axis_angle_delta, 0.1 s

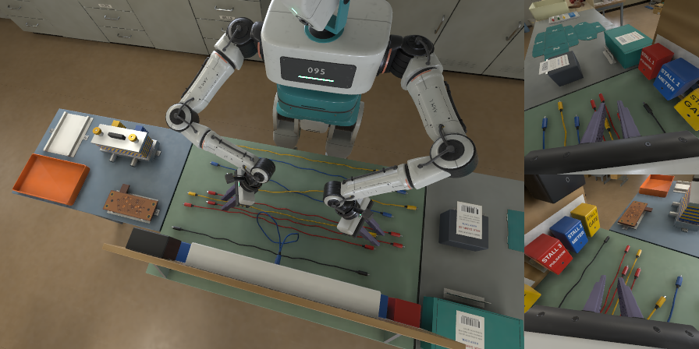R 491 -246 94, 33 -56 -76, -93 -35 -14, 28. L 490 289 106, 22 67 -71, 96 -30 1, 28. Base. Camera 697 63 1096, -32 -19 -93, -25 96 -11

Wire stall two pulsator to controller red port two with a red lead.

right position: -0.4 -2.2 -1.2; rotation: -0.27 0.31 -0.91 8.8
left position: -0.4 2.4 -1.8; rotation: 0.06 0.04 1.00 6.8
base: 0.0 0.0 0.0
